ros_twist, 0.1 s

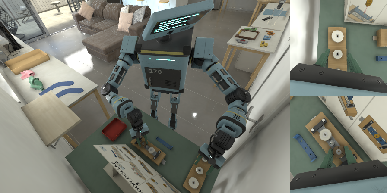R 545 -38 46, 33 26 -91, 62 -78 1, 36. L 613 311 80, 38 -26 -89, -57 -82 0, 56. Base. Camera 891 150 877, -65 -25 -72, -27 96 -9

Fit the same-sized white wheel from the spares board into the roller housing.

right_twist: {linear: {x: 0.002, y: -0.001, z: 0.059}, angular: {x: 0.00, y: 0.00, z: 0.00}}
right_gripper: {position: 0.000}
left_twist: {linear: {x: -0.006, y: -0.004, z: -0.077}, angular: {x: 0.00, y: 0.00, z: 0.00}}
left_gripper: {position: 0.056}
cmd_vel: {linear: {x: 0.000, y: 0.000}, angular: {z: 0.00}}
